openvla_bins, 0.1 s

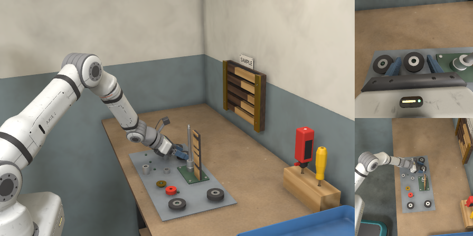R 23 141 1520, 78 42 47, 37 31 -88, 70. Base. Camera 1520, -5 -93 -35

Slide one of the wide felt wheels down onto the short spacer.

128 128 128 128 127 128 69 128 128 128
